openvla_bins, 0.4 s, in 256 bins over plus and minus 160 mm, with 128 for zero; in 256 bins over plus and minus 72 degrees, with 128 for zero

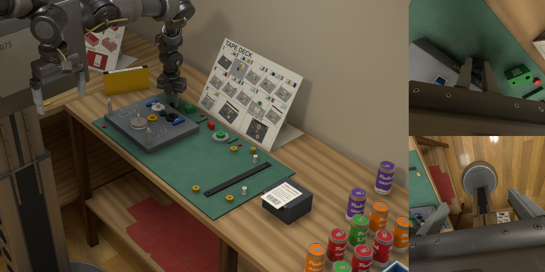R -359 -90 1534, 0 82 57, -72 40 -57, 110. L -129 -131 2477, 0 82 57, 94 20 -29, 19. Base. Camera 1335, 0 -82 -57

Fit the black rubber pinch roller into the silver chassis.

128 128 128 128 128 128 255 119 107 108 128 122 124 0 128 128 128
